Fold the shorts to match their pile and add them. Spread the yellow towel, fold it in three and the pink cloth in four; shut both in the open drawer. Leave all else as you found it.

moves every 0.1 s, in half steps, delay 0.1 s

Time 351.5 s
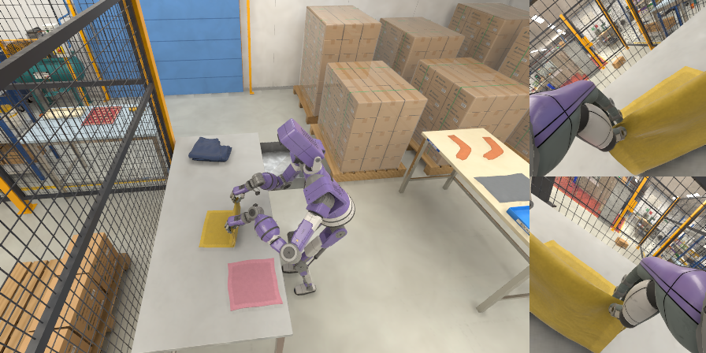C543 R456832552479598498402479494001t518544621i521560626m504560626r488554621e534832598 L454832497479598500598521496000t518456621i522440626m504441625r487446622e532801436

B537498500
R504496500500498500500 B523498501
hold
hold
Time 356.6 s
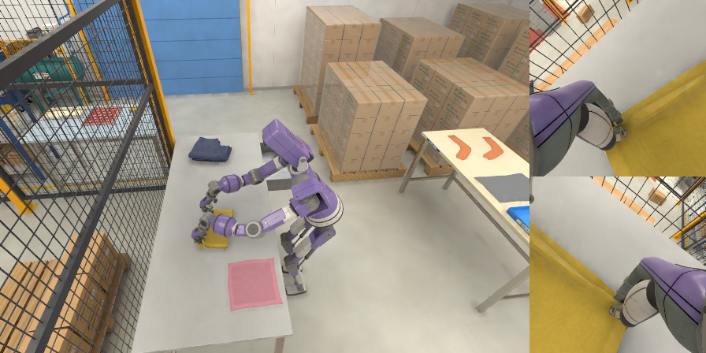C543 R410857549522598502403522493001t517543622i518560626m504559625r488553621e488812588 L408857495522598499597478496001t518457622i520440626m504442625r488447622e491795467

R484492500499500510500t498491502i502500499m500501500r500506500 L482490500499500510500t497510502i501500499m501499500r500494500
R486486500499500510500t498485502i501506500m500506500r500508500 L486484500501498510500t497515502i500494500m501494500r500492500
R490480499499500510500t499495501i501502500m500501500r500502500 L490480499501500510500t499507501i500497500m500498500r500496500
R492476499499500510500t500493500i500507500m500507500r500507500 L492476499501500512500t500508500i500492500m500492500r500491500
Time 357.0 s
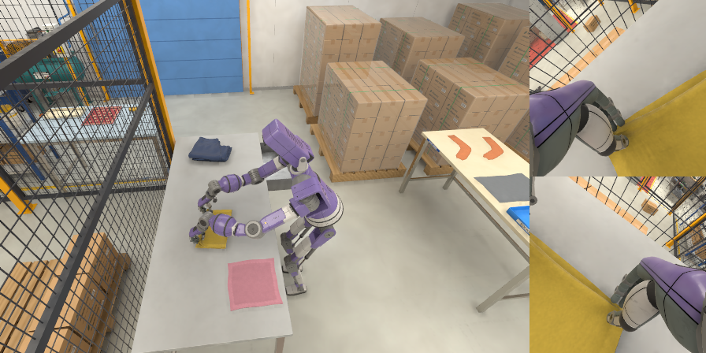C543 R407855549514599501401514493018t515530625i521563625m504563625r488563621e488812588 L404854495515599499599485496019t515470624i521437625m504437625r487437621e491795467

R496474502499500510500t500491500i500510500m500510500r500511500 L494474499501500512500t500510500i500489500m500489500r500490500
R500472502499500510500t500488500i500513500m500512500r500511500 L498474500501500510500t500511500i500488500m500488500r500489500
R504474502499500510500i500509500r500509500 L504474500501500508500r500492500
R508474503499498510500m500504500 L508474499501502508500i500497500e509496471
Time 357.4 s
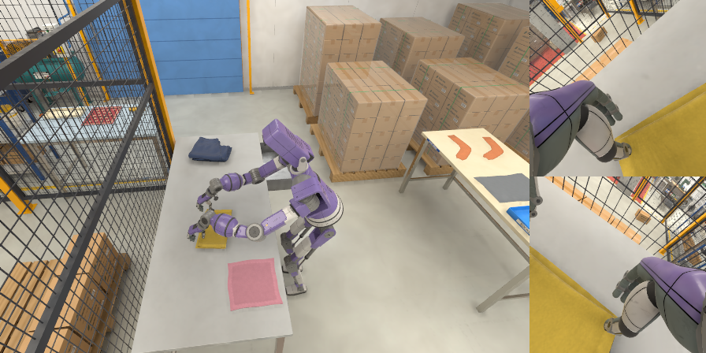C543 R406849550507600500400506493040t515519625i521575626m504575625r488575621e489812591 L403849495507600500600493496042t515482624i521424625m504425625r487425622e492795463

R512476503499496508500 L512476499501502508500
R514478504499494506500 L516476500499502506500
R516478504499494506500 L518478500499502506500
R518478504499494506500 L518478500501504506500
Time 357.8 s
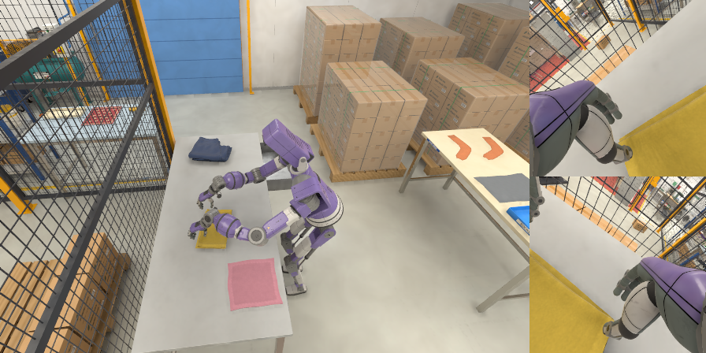C543 R408843550500600499401500490045t515517625i521577625m504577625r488578621e492814594 L406843495501600500600499494046t515484624i521423625m504423625r487423622e495795457

R519480506500494504500 L520480498502504504500
R519480506500492504500 L520482498500504504500
R521482506500492504500 L520482498500504504500
R521484506500494504500 L522482498502504504500
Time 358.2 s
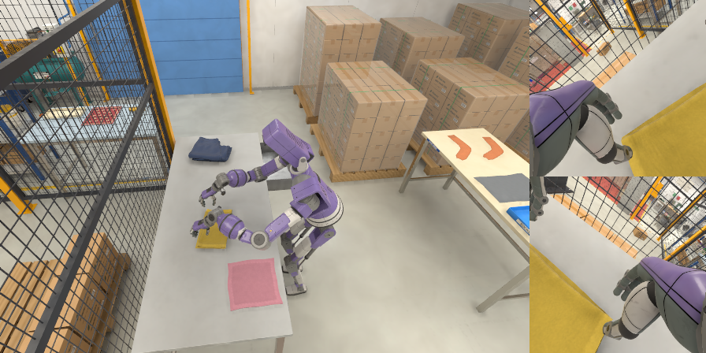C543 R412839551496600499401496485045t515517625i521577625m504577625r488578621e494816598 L410839495497600500600503492046t515484624i521423625m504423625r487423622e498796451

R522482504499494506500 L524482499502504504500
R521484506500492504500 L524484499502504504500
R521486506500492504500 L524486499500504504500
R521486508500492504500 L524488499500504504500
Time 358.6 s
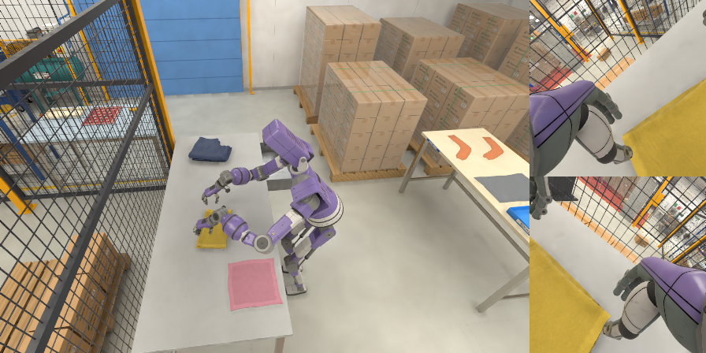C543 R417835553493600498402493479045t515517625i521577625m504577625r488578621e497817603 L415835494493600501599507489046t515484624i521423625m504423625r487423622e502796446

R523488509498492502500 L524488499502504504500
R523488509498492502500 L525488495502504502500
R523488509500494504500 L525488497500504502500
R521488508500494504500 L525488497500504502500
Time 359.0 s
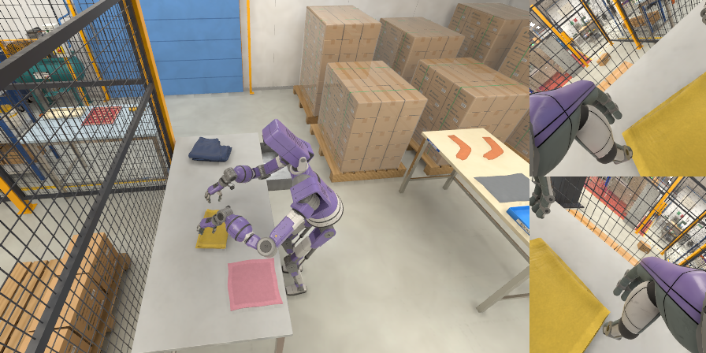C543 R422833554490599497404490474045t515517625i521577625m504577625r488578621e500818607 L420833494491600501599509486046t515484624i521423625m504423625r487423622e506796442

R521490508500492502500e511498527 L527490497502506502500
R523492509500492502500 L527490495502506502500
R523490511500494502500 L527492495500504502500
R523490511498494502500 L527492495500504502500e519490478
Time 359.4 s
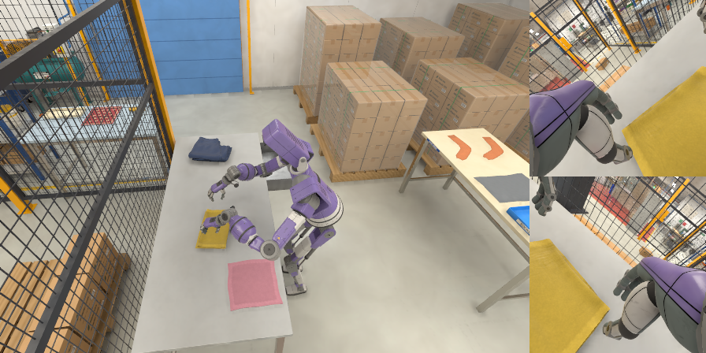C543 R427830556488599496406487469045t515517625i521577625m504577625r488578621e503818613 L426830493488599502598512482046t515484624i521423625m504423625r487423622e510796437

R523492511498492502500 L525492495500504502500
R523492509500492502500 L525492495500506502500
R523494511500494502500 L527492497502506502500
R523494511500494502500 L527492495502504502500
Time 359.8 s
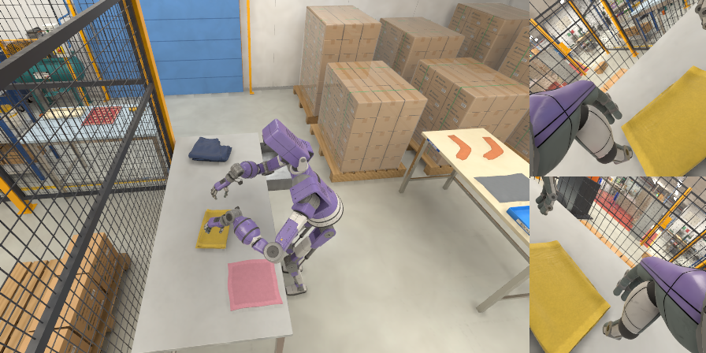C543 R432828558486599495408486464045t515517625i521577625m504577625r488578621e507818617 L432829492487599502597514478046t515484624i521423625m504423625r487423622e514794433

R523494511500492502500 L527494495500504502500
R523494511498492500500 L527496495500506502500
R523494511498494500500 L527496495
R523496511500494500500 L527496493500504500500
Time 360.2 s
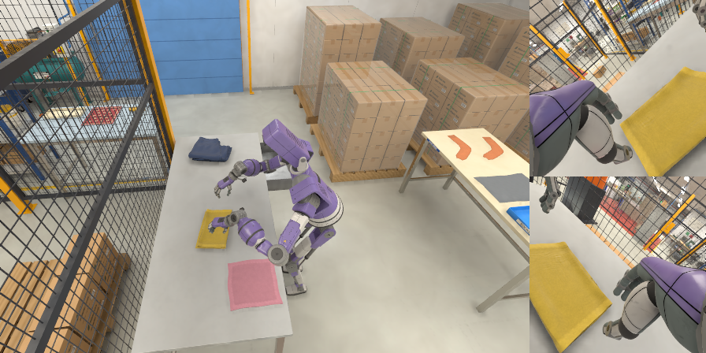C543 R437827561486599493410484459045t515517625i521577625m504577625r488578621e510818622 L438827491485599503596515475046t515484624i521423625m504423625r487423622e519793429

R521496510500494502500 L527494493500506500500
R523496511500494502500 L527494495502506502500
R523496511500492500500 L527496495502504502500
R523498511500492500500 L527498493500504500500
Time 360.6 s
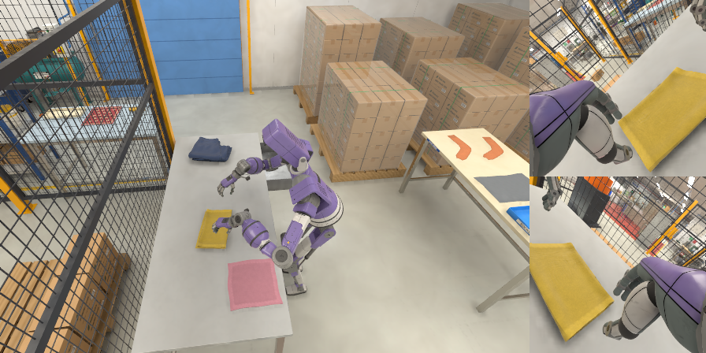C543 R442826563485599492412483455045t515517625i521577625m504577625r488578621e514817627 L443826490484599505594517472046t515484624i521423625m504423625r487423622e524792425

R523498513500494500500 L527498495500506500500
R525498511498494500500 L527498495500506500500
R521498510498494500500 L525500495500504500500
R513500506500496500500 L516500498
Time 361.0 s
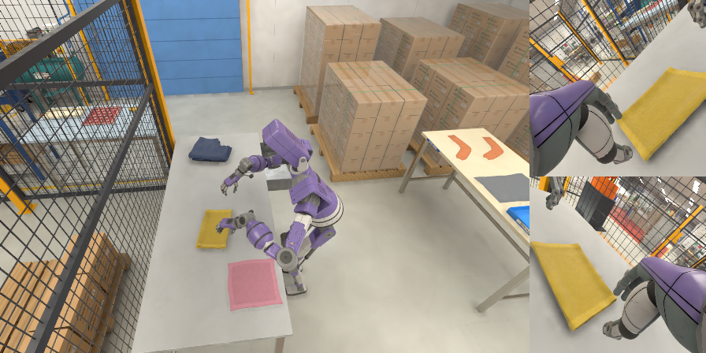C543 R447826565485598491415482451045t515517625i521577625m504577625r488578621e519816631 L449826488484599505593517468046t515484624i521423625m504423625r487423622e529790422

hold
hold
hold
hold
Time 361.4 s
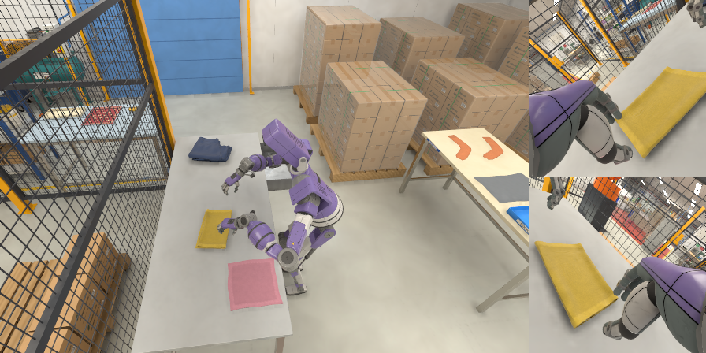C543 R448826566485598491415482450045t515517625i521577625m504577625r488578621e520815633 L451826488484599505593517468046t515484624i521423625m504423625r487423622e530789421

B499502500
B499505500
B498508500
B497512500
L500500498 B496515500
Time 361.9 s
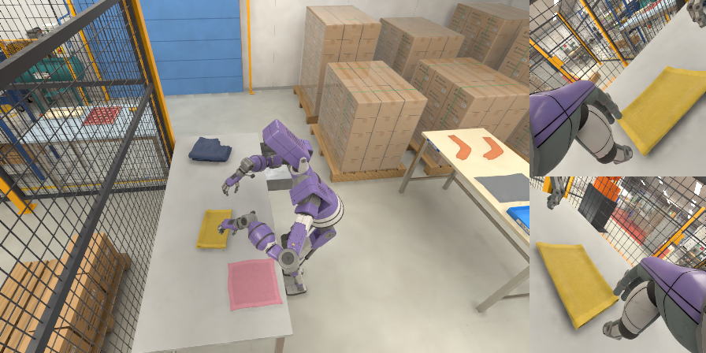C543 R448826564485598491415483450045t515517625i521577625m504577625r488578621e521815631 L451826487484599505593517468046t515484624i521423625m504423625r487423622e531789419

B496518500
B495521500
B495524500
B494526500
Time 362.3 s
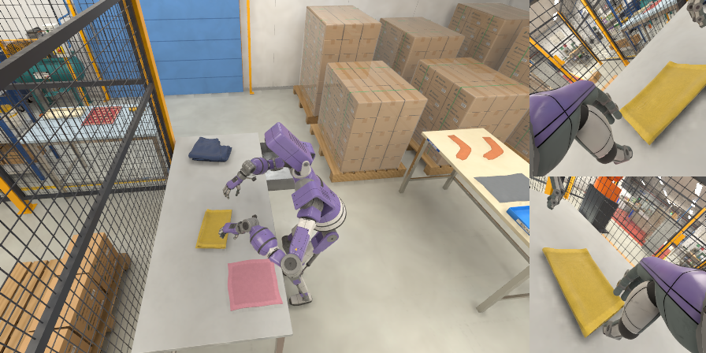C543 R451826557485598491415482450045t515517625i521577625m504577625r488578621e523815624 L454826479484599505593517468046t515484624i521423625m504423625r487423622e534789412

B493529500
B493531500
B493533499
B492534499
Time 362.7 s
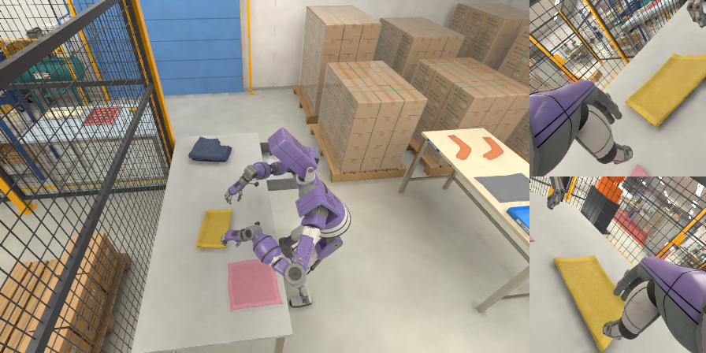C543 R455826545485598491415482450045t515517625i521577625m504577625r488578621e528815612 L458826467484599505593517468046t515484624i521423625m504423625r487423622e538789399

B492535500
B491537500
B491538500
B491539500
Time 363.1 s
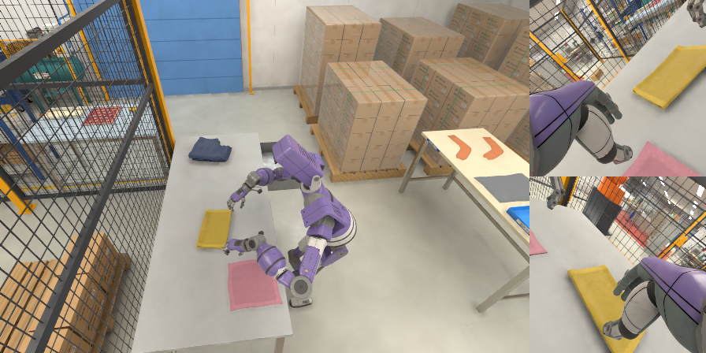C543 R460826530485598491415482450045t515517625i521577625m504577625r488578621e533815597 L463826452484599505593517468046t515484624i521423625m504423625r487423622e543789384

B491539500
B491539500
B491539500
B491538500
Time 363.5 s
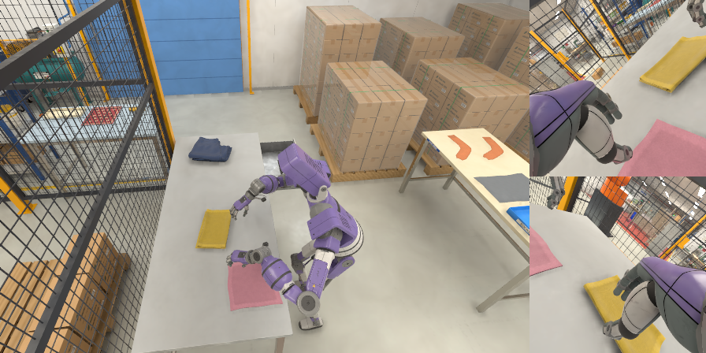C543 R466826513485598491415483450045t515517625i521577625m504577625r488578621e539815580 L469826436484599505593517468046t515484624i521423625m504423625r487423622e549789368

B491538499
B492537499
B492534500
B493533500
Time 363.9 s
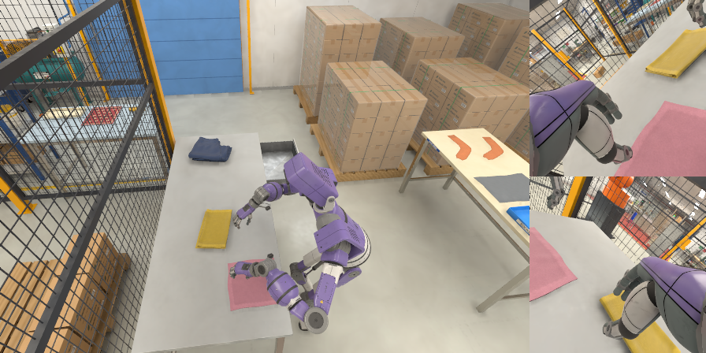C543 R472826497485598491415482450045t515517625i521577625m504577625r488578621e544815564 L474826420484599505593517467046t515484624i521423625m504423625r487423622e554789352

B493530500
B493528500
B494526500
B495524500
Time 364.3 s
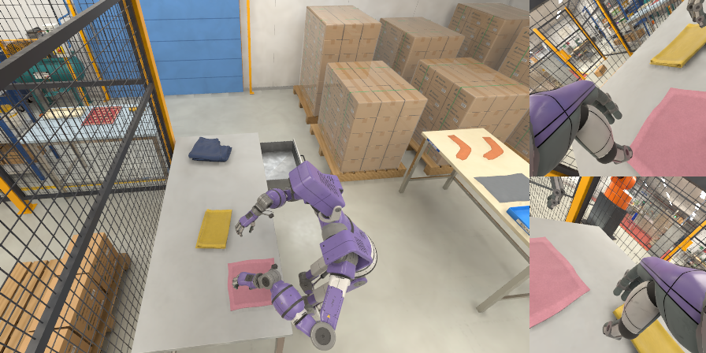C543 R476826484485598491415483450045t515517625i521577625m504577625r488578621e549815551 L479826406484599505593517467046t515484624i521423625m504423625r487423622e558789339

B495520500
B496518500
B497515500
B498511500
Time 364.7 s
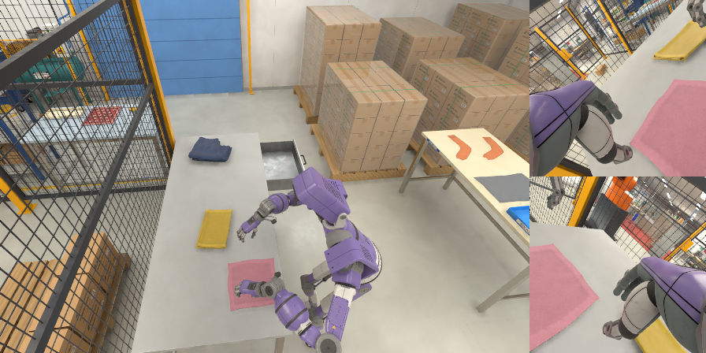C543 R479826475485598491415483450045t515517625i521577625m504577625r488578621e552815542 L482826397484599505593517467046t515484624i521423625m504423625r487423622e561789330

B498507500
B499504500
hold
hold
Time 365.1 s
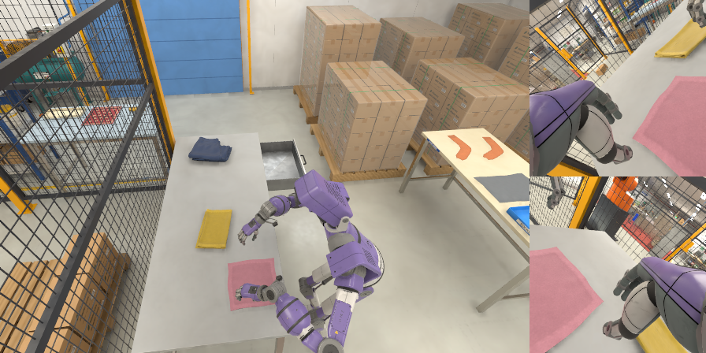C543 R481826472485598491415483450045t515517625i521577625m504577625r488578621e553815538 L483826394484599505593517467046t515484624i521423625m504423625r487423622e563789326

hold
E500508
E500519
E500526
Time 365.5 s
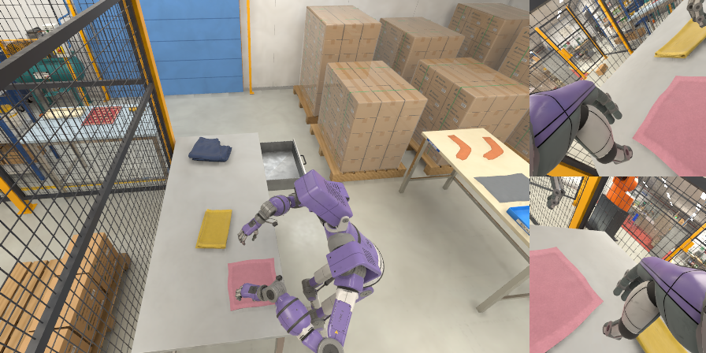C543 R480826472485598491415483450045t515517625i521577625m504577625r488578621e553815539 L483826394484599505593517467046t515484624i521423625m504423625r487423622e563789326

hold
hold
hold
hold
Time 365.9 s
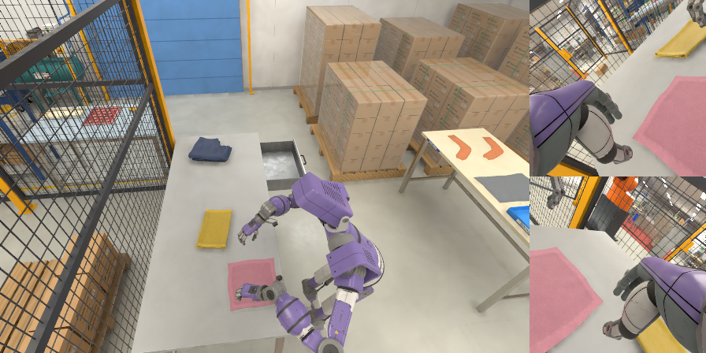C543 R480826472485598491415483450045t515517625i521577625m504577625r488578621e553815538 L483826394484599505593517467046t515484624i521423625m504423625r487423622e563789326

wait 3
R504500496500496500500 L498500504500504500500
R511500491500494500500 L495500508500506500500
R515502488500490498500 L491502511500510498500
R520502482502484498500t500501500i500499500r500499500 L486504515498514498500t500499500m500501500
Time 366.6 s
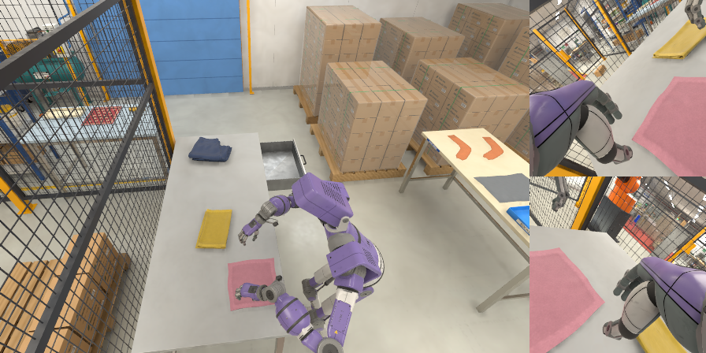C543 R482826471485598491416483448045t515517625i521577625m504577625r488578621e553815539 L482826395484599506592517465046t515484624i521423625m504423625r487423622e562789327

R524504479502480498500 L484506518498518498500
R529506477502480498500 L484506522500520498500
R529508475502480496500 L484506522498520498500
R527508475502478496500m500499500 L484510522498520496500r500501500
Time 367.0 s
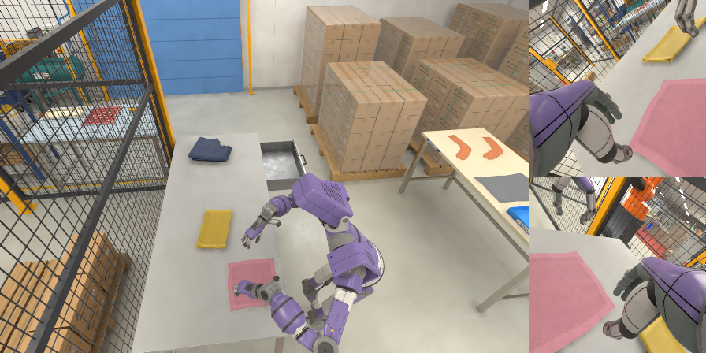C543 R487826466488599490424484437044t515517625i521576625m504577625r488577621e553814539 L479827399486599507587515454045t515483624i521423625m504424625r487423622e558790329

R525510475502478498500 L484512520498520498500i500501500
R525510475502478498500 L484512522498522498500
R525512475500478498500 L484512522498520498500
R525514477500478498500 L486514521498520498500
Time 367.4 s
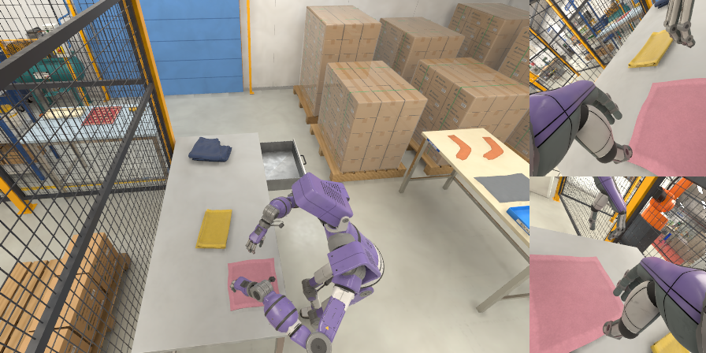C543 R493829461491599491435487425044t515517625i521576625m504576625r488577621e552814539 L476829404490599507579512440045t515483624i521424625m504424625r487423622e552791332

R523516476502478496500 L485514523498520498500t500499500i500501500m500501500
R521516476502478498500 L485514523498520498500
R521516474502478498500 L485518523498520498500
R521516476502480498500t500501500i500499500r500499500 L486518521498520498500
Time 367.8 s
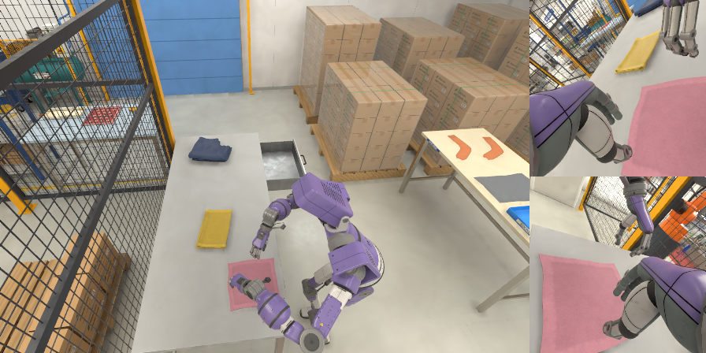C543 R498832455494599491448489415044t515517625i521576625m504576625r488577621e551815537 L473832409493600507569510429043t515483624i521424625m504424625r487423622e546792337

R521518476504480498500 L488518521498520498500
R519518476504478498500 L488518521498520498500
R517518474502478498500 L487518523498522500500
R515518475502478498500 L487518523498522500500
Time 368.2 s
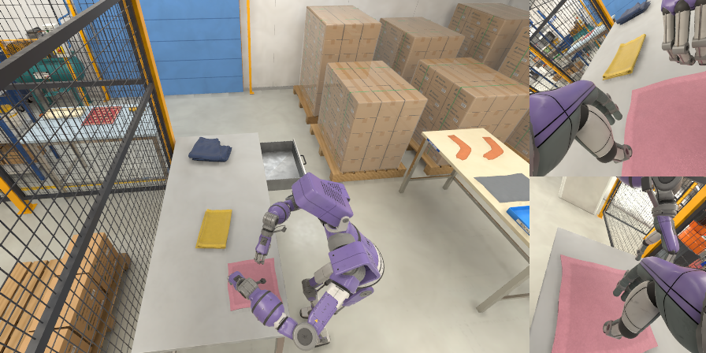C543 R502836450497600493462492408042t515518625i521575625m504576625r488576621e548816534 L470836413496600506558508419043t515482624i521425625m504425625r487423622e541793342

R515520475502478500500 L489520523498520498500
R515522475502478500500 L490522521498520498500
R517526476502478498500 L490526521496520500500
R515528477504480498500 L490528521496520500500
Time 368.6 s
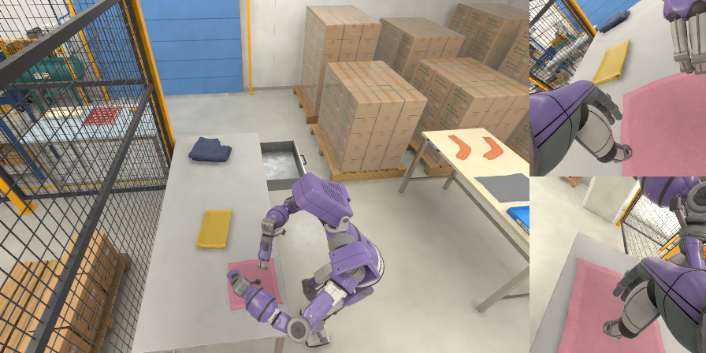C543 R506840445498600494478494403042t515518625i521575625m504576625r488576621e546817531 L468841418498600506544506410043t515482624i521425625m504425625r487423622e536795349

R513530477504480500500 L490530521496520500500
R513532477504478500500 L490530521496520500500
R513534475502478498500 L490534521496520500500
R511536477504480500500 L490534521498520500500
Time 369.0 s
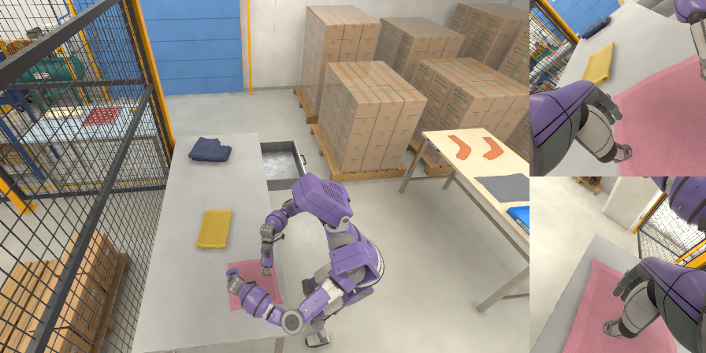C543 R509847440499600497494497400042t515518625i521575625m504576625r488576621e544819526 L465847423499600503530503405043t515482624i521425625m504425625r487423622e531796357

R508532479504482500500 L492532519498518500500
R508528481502484500500 L494526517496516500500
R505522487502486500500 L495520513496512500500
R503516492502492500500 L497514508498508500500
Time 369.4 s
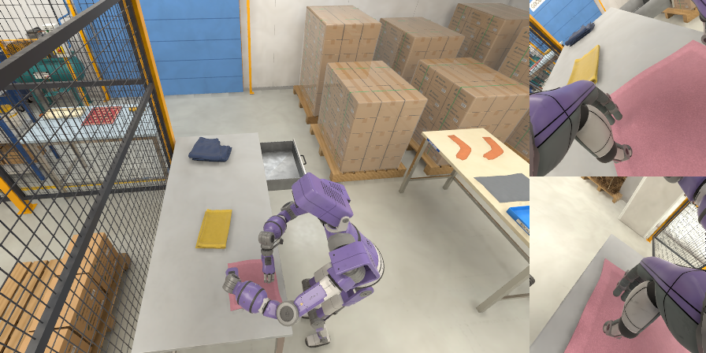C543 R511854435500600499508499400042t515518625i521575625m504576625r488576621e542821521 L464854427500600501516501401043t515482624i521425625m504425625r487423622e527798366

R503508494500496500500 L500508504
hold
hold
hold
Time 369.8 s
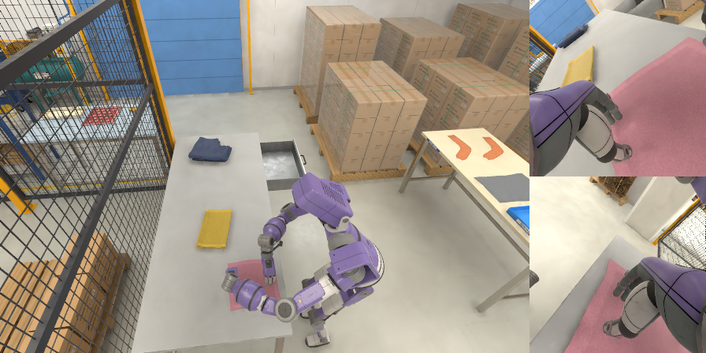C543 R511856434500600500513500401042t515518625i521575625m504576625r488576621e541821520 L463856428500600500512500401043t515482624i521425625m504425625r487423622e526798368

R500502502 L498504500
R500508500 L498508500
R500510500 L500510500
R500512500 L500510500
R500512500 L500512500
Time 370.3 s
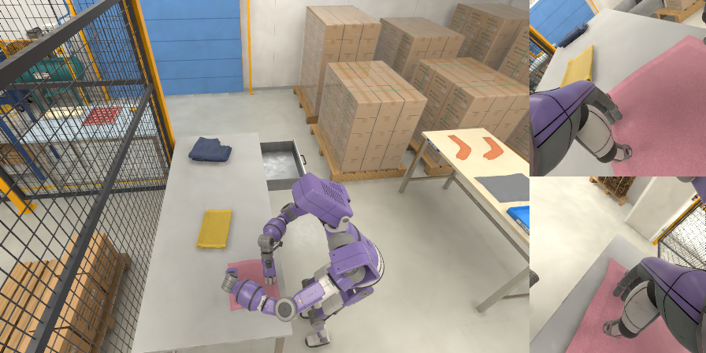C543 R511857434500600500512500401042t515518625i521575625m504576625r488576621e542821520 L463857428500600500512500401043t515482624i521425625m504425625r487423622e526799369

R500512500 L500512500
R500510500 L500512500
R500510502 L500512500
R500510502 L500512500
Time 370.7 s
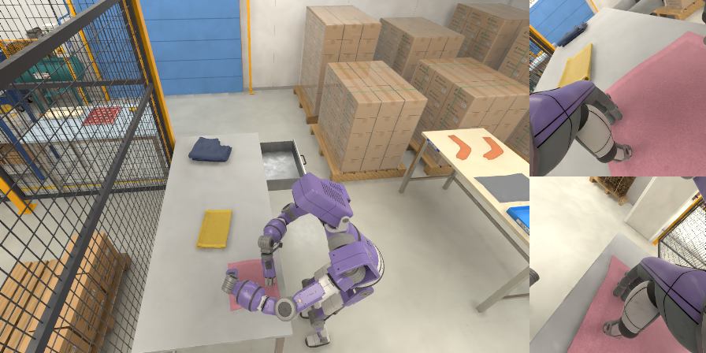C543 R511860434500600500512500401042t515518625i521575625m504576625r488576621e543822520 L463860428500600500512500401043t515482624i521425625m504425625r487423622e527800370

R500512500 L500512498
R500510500 L500508498
R500500500 L500500500
hold
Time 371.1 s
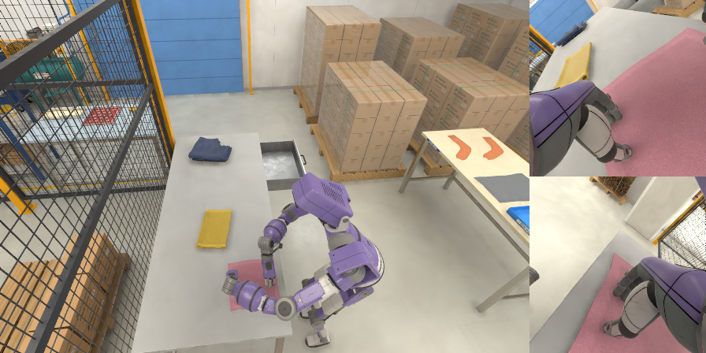C543 R511862434500600500512500401042t515518625i521575625m504576625r488576621e543822520 L463862428500600500512500401043t515482624i521425625m504425625r487423622e527800371

Rt500500499
Lt501500500
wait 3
R500502500 L500502498
R500504500 L500504498m499500500
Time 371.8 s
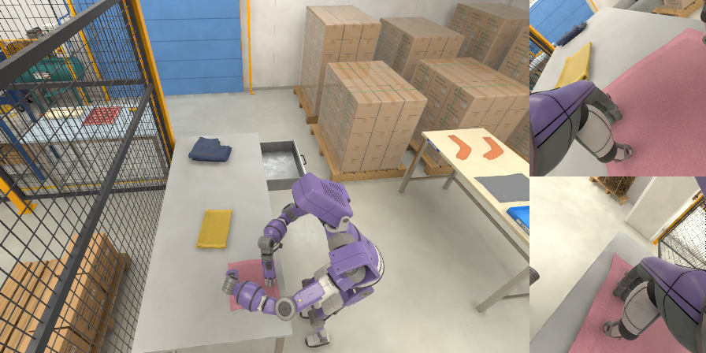C543 R511862434500600500512500401042t515518624i521575625m504576625r488576621e543822520 L463862428500600500512500401043t515482624i521425625m504425625r487423622e527800371

R500506500 L500506500
R500508500t500500501 L500506500
Li500499501
R500506500t500501501 Lm500499500
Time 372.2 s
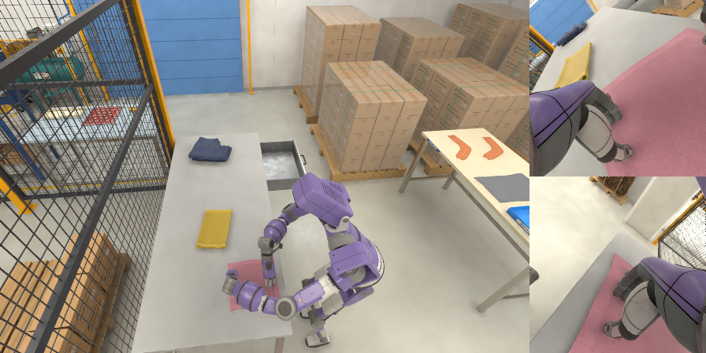C543 R511862434500600500512500401042t515518624i521575625m504575625r488576621e543822520 L463862428500600500512500401042t515482624i521425625m504425625r487423622e527800371

Rm501500500 L500508500
Rt500502500i500499500m501499500r500499500 Lt500499500i500501500m500500501r500501500
R500506500t500505499i500498500m500499500r500494500 Lt500496499i500504499m500501500r500506500
Rt501511498i500494499m500497500 L500506498t501490499i500507499m500502500r500507500
Rt501516497i500492499m500496499r500495500 L500506498t501484497i500510498m500504499r500506500
Rt501514497m500496499 Lr500504500
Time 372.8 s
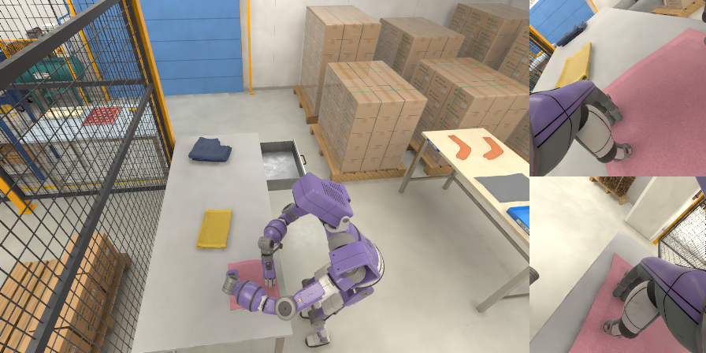C543 R511862434500600500512500401037t515521624i521573625m504574625r488571621e543822520 L463862428500600500512500401037t515479624i521428625m504426625r487428622e527800371

Rt501511498i500493499m500496500r500497500 L500506500t501489497i500508498m500505499r500504500
Rt500503500i500496500r500496500 Lt500497500i500504500m500503500r500504500
R500504502t500498501i500498500r500496500 L500506498t499502502i500501501m500501501
R500506502t500496502m500499501r500496500 Lt499505502m500500501r500503500
